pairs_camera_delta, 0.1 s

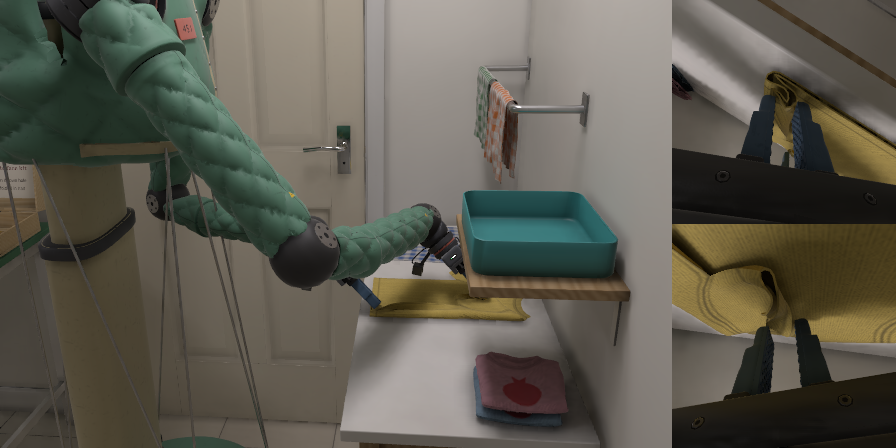R 337 152 1508, 66 75 -6, 11 -2 99, 20. L 86 174 1471, 69 72 -10, 11 3 99, 17. Base. Camera 1477, -2 -94 -34

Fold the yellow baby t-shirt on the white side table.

R: position x=+0 y=+1 z=+4 rotation rx=+7.1 ry=+0.2 rz=-0.8 grip=+6 | L: position x=+0 y=+0 z=+2 rotation rx=+8.6 ry=-0.2 rz=-1.4 grip=+5 | base forward=+0 left=+0 turn_left=+0.0
